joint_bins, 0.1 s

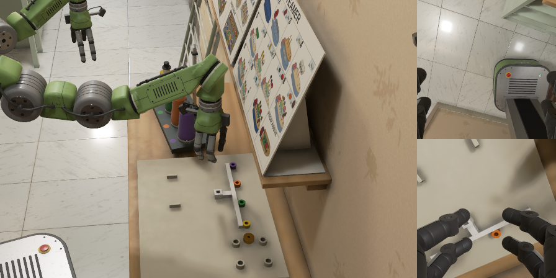R joints 19 36 31 45 58 -146 -7, 621 -384 126, 2 -1 -100, 69 73 1, 34, tips 19 -25 147, 18 25 146, -18 26 146, -18 -25 146. L joints 18 -34 97 54 70 -160 142, 427 309 127, 0 0 -100, 0 -100 0, 126, tips 18 74 147, 18 -74 147, -18 -74 147, -18 74 147. Torso joints 731. Base. Camera 123 -1537 1144, 31 73 -61, 92 -38 1

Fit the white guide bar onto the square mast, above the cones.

133 127 119 140 120 143 93 70 128 128 128 128 128 128 128 128 128 128 128 128 128 128 128 128 128 128 128 255 128 128 128 128 128 128 128 128 128 128 128 128 128 128 128 128
